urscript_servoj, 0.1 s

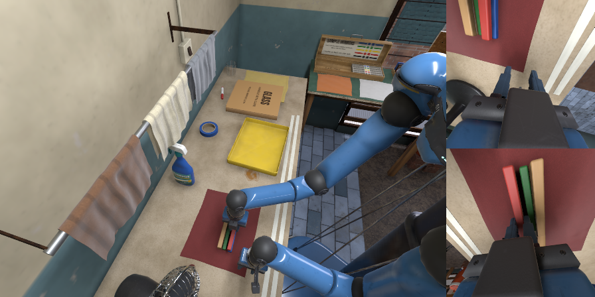R joints -30 25 74 0 -99 -59, 517 39 878, 0 0 -100, 100 -2 0, 15. L joints -5 -4 115 -1 -101 -87, 438 186 897, 17 0 -99, -98 3 -17, 40. Torso joints 736. Base. Camera 449 448 1845, 18 -64 -75, -97 -26 -1
servoj([-0.5278, 0.4331, 1.3001, 0.0000, -1.7316, -1.0275]) # right
rq_move(215) # right
servoj([-0.0913, -0.0716, 2.0149, -0.0148, -1.7703, -1.5109]) # left
rq_move(146) # left
set_torso([0.736])
set_base([0.000, 0.000, 0.0000])

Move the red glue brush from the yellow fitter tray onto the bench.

servoj([-0.5276, 0.4323, 1.2879, 0.0003, -1.7177, -1.0276]) # right
rq_move(255) # right
